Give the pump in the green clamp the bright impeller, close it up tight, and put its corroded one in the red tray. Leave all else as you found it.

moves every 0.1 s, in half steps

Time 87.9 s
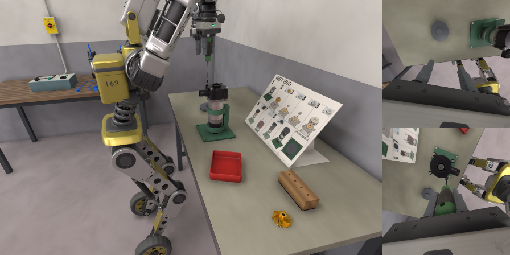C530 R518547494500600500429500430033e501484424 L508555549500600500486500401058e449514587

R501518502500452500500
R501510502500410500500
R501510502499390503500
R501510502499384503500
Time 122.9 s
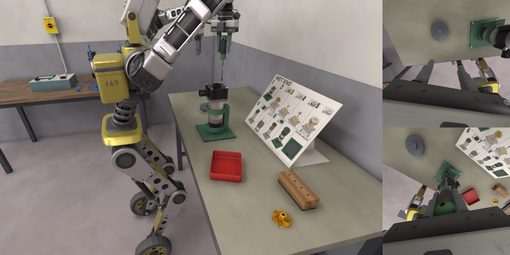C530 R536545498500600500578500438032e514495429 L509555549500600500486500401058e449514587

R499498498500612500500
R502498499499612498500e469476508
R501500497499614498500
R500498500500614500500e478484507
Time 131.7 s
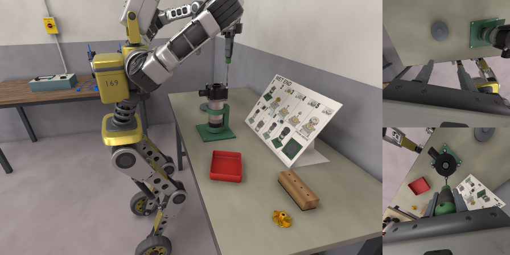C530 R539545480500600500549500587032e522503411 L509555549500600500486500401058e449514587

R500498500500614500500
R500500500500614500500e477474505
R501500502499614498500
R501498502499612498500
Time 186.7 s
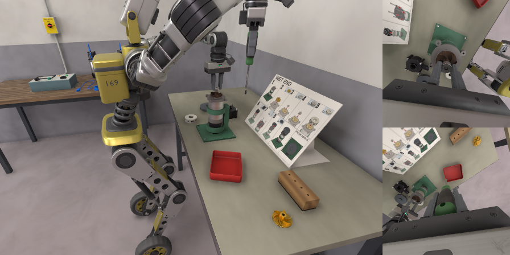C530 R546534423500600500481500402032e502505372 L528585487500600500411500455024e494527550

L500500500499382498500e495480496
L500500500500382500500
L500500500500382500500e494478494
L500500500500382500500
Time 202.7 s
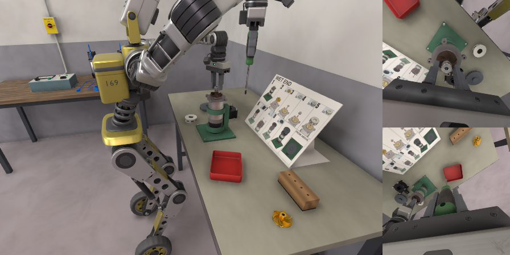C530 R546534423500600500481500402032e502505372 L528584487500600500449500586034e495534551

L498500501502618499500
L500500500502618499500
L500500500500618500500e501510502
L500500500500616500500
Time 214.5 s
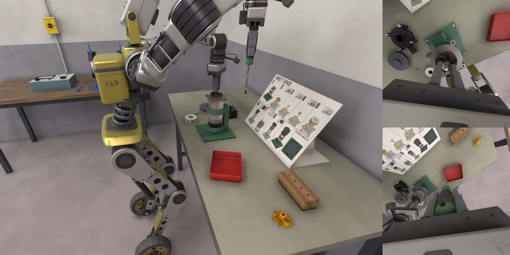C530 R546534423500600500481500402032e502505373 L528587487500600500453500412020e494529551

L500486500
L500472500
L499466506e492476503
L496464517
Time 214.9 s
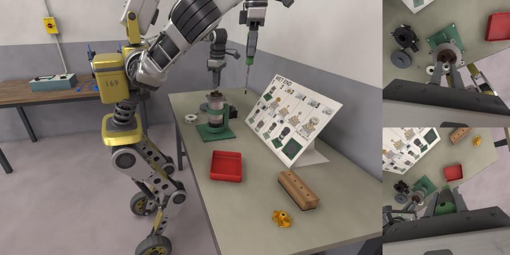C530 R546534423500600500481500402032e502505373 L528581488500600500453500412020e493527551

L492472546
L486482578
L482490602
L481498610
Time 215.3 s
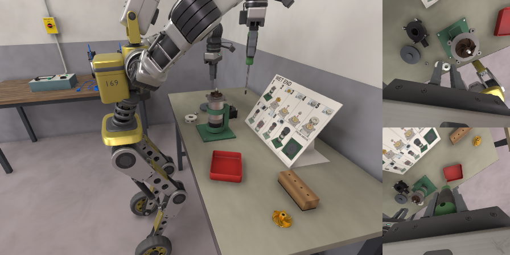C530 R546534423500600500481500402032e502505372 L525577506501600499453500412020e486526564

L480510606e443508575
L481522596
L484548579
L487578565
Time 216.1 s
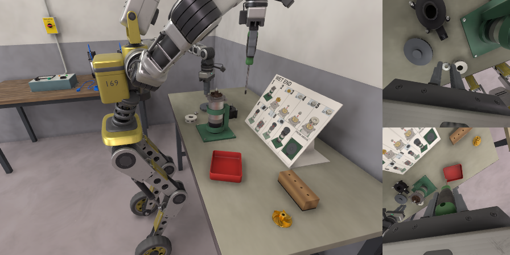C530 R546534423500600500481500402032e502505373 L520610532500600500453500412020e471541584

L499618506
L499616503
L500610500
L500600500e514546484
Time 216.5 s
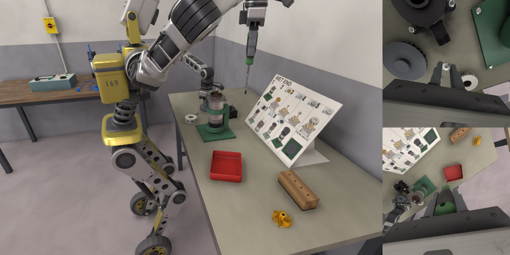C530 R546534423500600500481500402032e502505373 L519635532500600500453500412020e473554582

L500574500
L500546500
L500522500
hold
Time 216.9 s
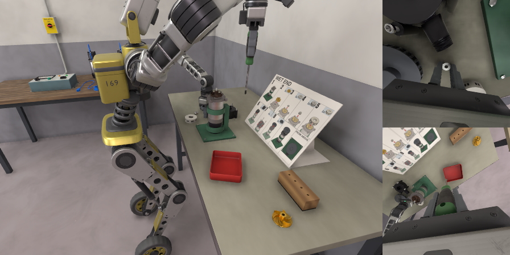C530 R546534423500600500481500402032e502505373 L520644532500600500453500412020e474559580

L500502500
hold
L500500500
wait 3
L500500500500500500516
hold
hold
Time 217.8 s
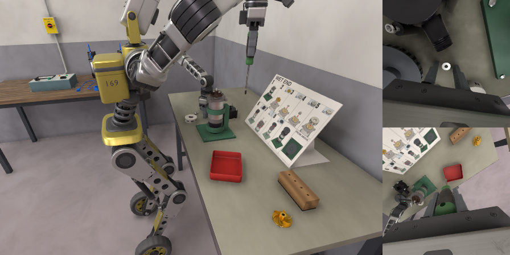C530 R546534423500600500481500402032e502505372 L520644532500600500453500412036e474559580

hold
hold
hold
L500470500
L500434500
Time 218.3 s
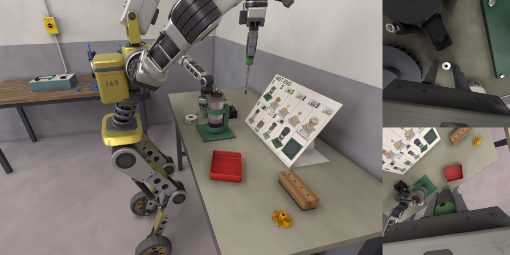C530 R546534423500600500481500402032e502505372 L520641532500600500453500412036e474558581

L500404500
L500386500e488440515
L500376500
L501374497
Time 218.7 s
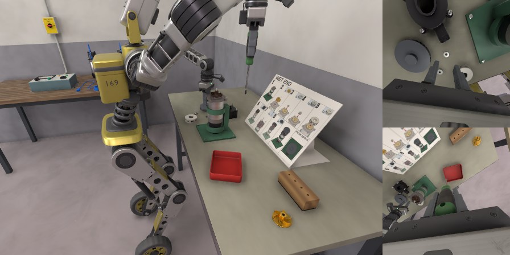C530 R546534423500600500481500402032e502505373 L520617532501600500453500412036e471546584

L500374493
L501374487e501438490
L505378475
L507386460
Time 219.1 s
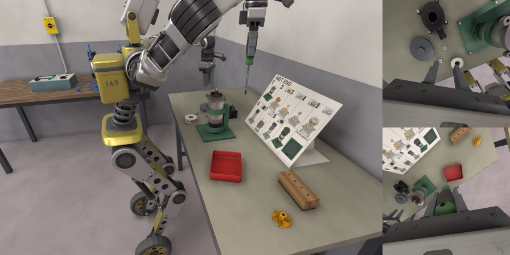C530 R546534423500600500481500402032e502505373 L520590529501600500453500412036e471533582

L510408441
L513432425
L517462405e552468433
L520486392e559478419
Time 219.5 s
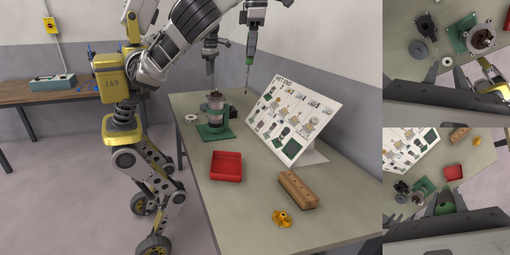C530 R546534423500600500481500402032e502505373 L523574513500600500453500412036e480525571

L522500383e558486410
L520508387e551494410
L516516414e536502431
L510522446
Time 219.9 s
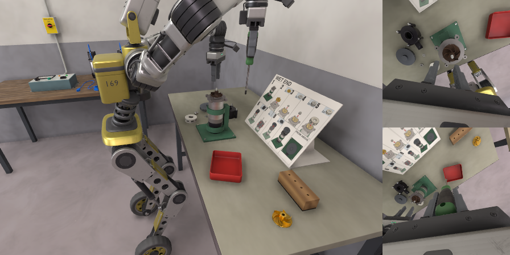C530 R546534423500600500481500402032e502505373 L527575490500600500453500412036e491523552

L505516478
L501506494
hold
hold
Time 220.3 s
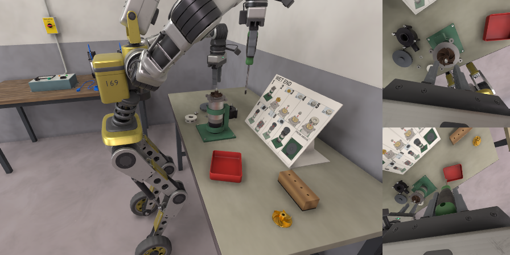C530 R546534423500600500481500402032e502505372 L528577487500600500453500412036e493524550

L501522502
L501546502
L501552502
L500546500
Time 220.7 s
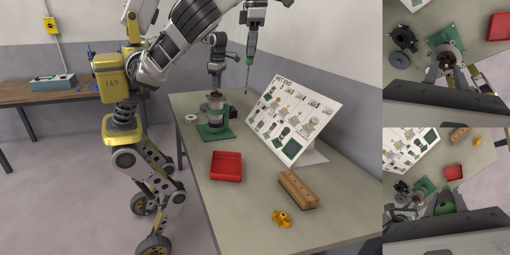C530 R546534423500600500481500402032e502505372 L528586487500600500453500412036e494528551

L500528500
hold
hold
L500498500500500500464
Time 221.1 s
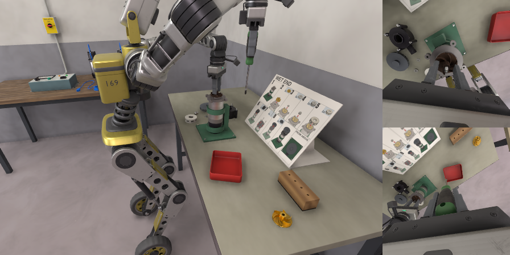C530 R546534423500600500481500402032e502505372 L528589487500600500453500412036e494530551

hold
L500500500
hold
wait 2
L500490500
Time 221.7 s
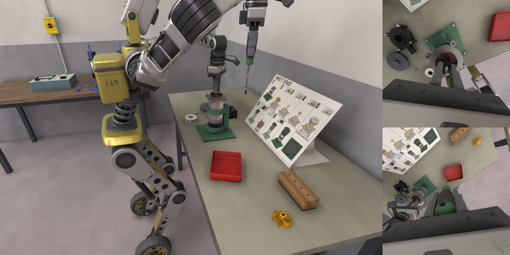C530 R546534423500600500481500402032e502505372 L528589487500600500453500412017e494530551

L500478500
L500464500
L500452500e492472498
L500438500e490464495
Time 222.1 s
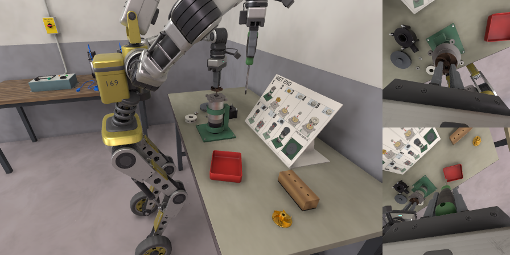C530 R546534423500600500481500402032e502505372 L528580487500600500453500412017e493526550

L500428500
L498436501
L500454500
L500476500
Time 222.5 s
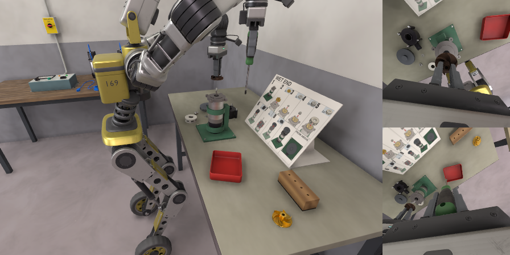C530 R546534423500600500481500402032e502505373 L528568487500600500453500412017e491520549

hold
hold
hold
B498500497
B492500487
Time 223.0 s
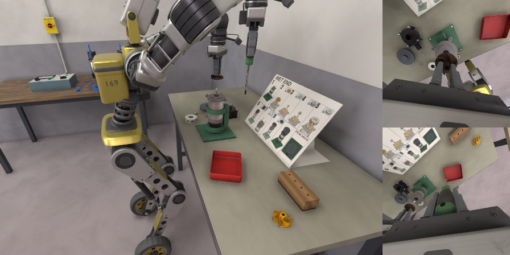C530 R546535422500600500480500402032e502505372 L528568486500600500452500412017e491520549

B484500473
L498498497 B476501458
R497498495 B469502447
B464502438
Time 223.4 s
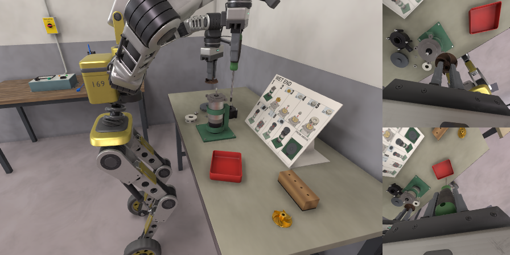C530 R528535404500600500467500406032e481505362 L518568470500600500441500419017e491520538

L497498499 B460502432
B458503428
L499498498 B459503428
B461503431
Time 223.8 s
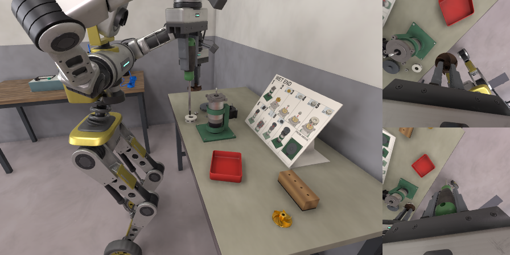C530 R493534381500600500447500415032e439505350 L499567447500600500425500434017e487520520

B464502437
B468502446
B475501457
L502500503 B483501470
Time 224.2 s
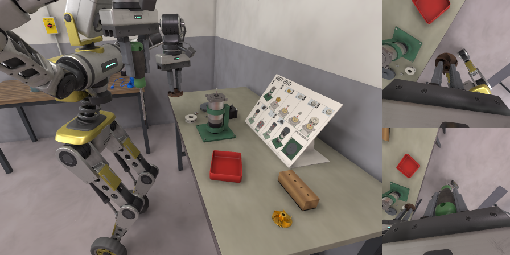C530 R466534370500600500435500424032e406505347 L482567434500600500415500447017e482520507

B491500484
R504500502 B500500492
R504500502 L501500502 B509500489
B517499477
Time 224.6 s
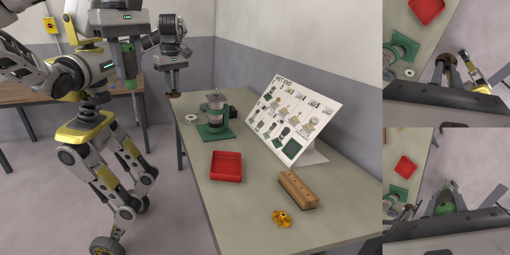C530 R464534367500600500432500427032e400505347 L482567431500600500413500450017e483520503

B525499463
R498500497 B532499452
L501500497 B539498443
B544497435
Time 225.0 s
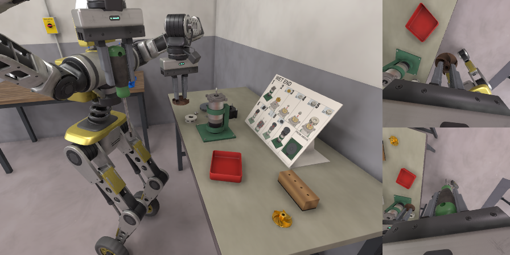C530 R462534352500600500421500438032e397505343 L490567412500600500407500464017e500520486

R501502497 B548497429
B550497426
L500500500 B551496425
B550496426
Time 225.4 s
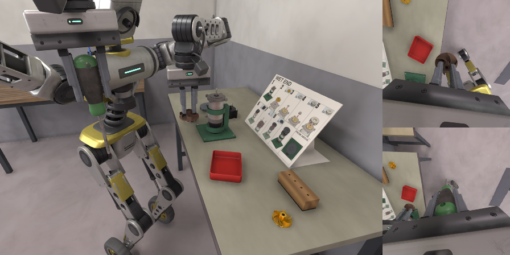C530 R456534331500600500409500458032e390505338 L497567384500600500401500486017e523520454

B548496429
B545497434
R498498501 B540498441
B534499450
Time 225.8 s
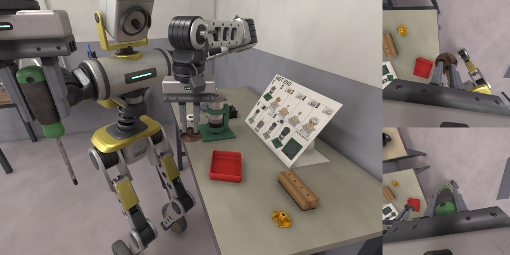C530 R447535315500600500403500476032e383505334 L497568358500600500400500505017e537520421

B527499460
R501498502 B519499472
B510500485
L500498504
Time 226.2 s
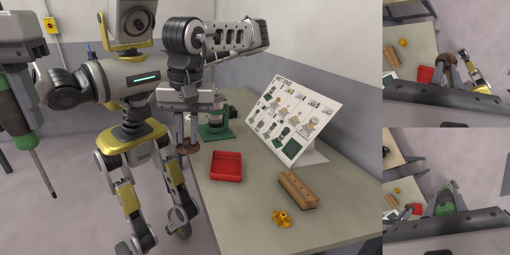C530 R443535309500600501401500483032e380505332 L496568349500600500401500513017e541520405

hold
R501498502 L501498502
hold
hold
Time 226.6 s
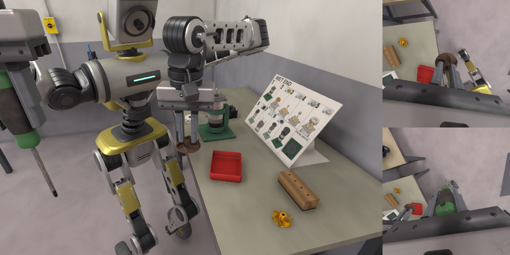C530 R443534309500600500401500483032e380505333 L496567349500600500401500513017e541520406

hold
L515498526
L529496555
L545494581
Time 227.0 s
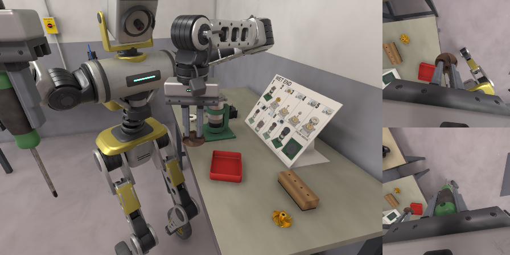C530 R443534309500600500401500483032e380505333 L501567357500600499401500513017e546520410

L554494598
L557494606e561498599
L558494608
L558494608
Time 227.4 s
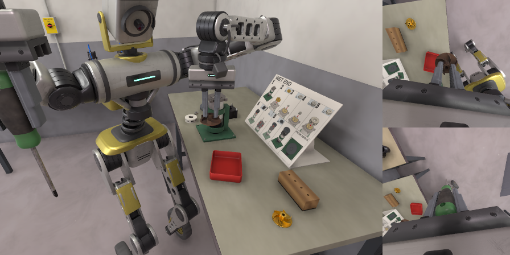C530 R443534309500600500401500483032e380505333 L513566380500600499401500513017e559520431

L558500608
L557518606
L553540601
L546566587
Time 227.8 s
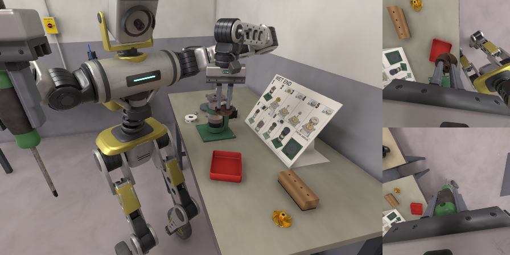C530 R443534309500600500401500483032e380505333 L525572403500600499401500513017e567528457

L537586569e504554595
L527604549e498554570
L519612533e497552550
L510618520e499548532
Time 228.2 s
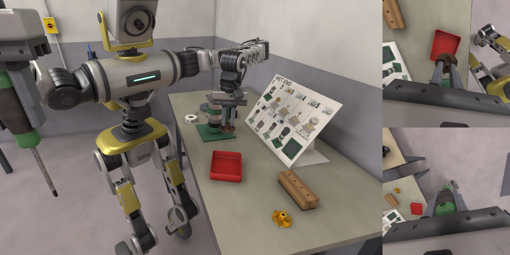C530 R443534309500600500401500483032e380505333 L530595413500600500401500513017e567541474

L507618510e500544514
L502618503e503540498
L500612500
L500590500
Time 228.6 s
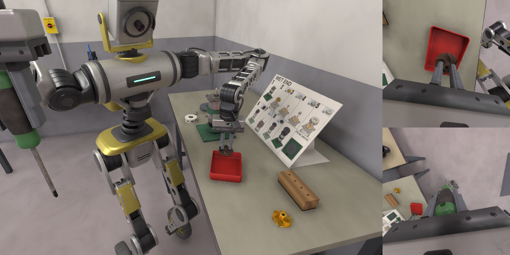C530 R443534309500600500401500483032e380506333 L531621414500600500401500513017e568550474

L500564500
L500534500
hold
hold
hold
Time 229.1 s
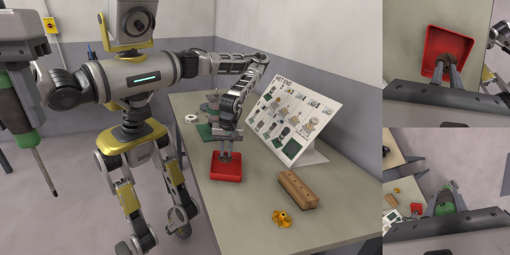C530 R443534309500600500401500483032e381505333 L531627414500600500401500513017e568554473

hold
L502518499
L502538499
L500546500
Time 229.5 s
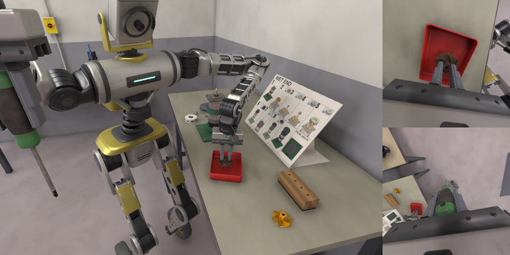C530 R443534309500600500401500483032e380505333 L531633413500600500401500513017e568555472

L500544500
L500534500
L500522500
hold
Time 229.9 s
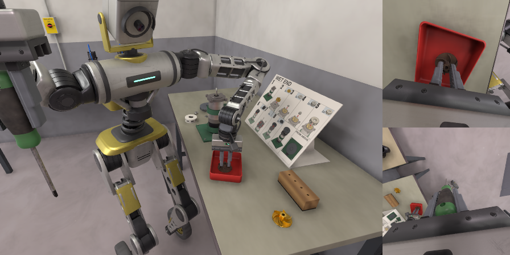C530 R443534309500600500401500483032e381505333 L531639414500600500401500513017e568559470

L500502500
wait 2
L500502500500500500517
L500500500
hold
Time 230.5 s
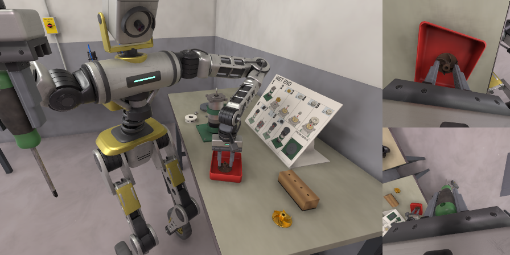C530 R443534309500600500401500483032e380506333 L531639413500600500401500513034e568559470

hold
hold
hold
L500474500
L501450497
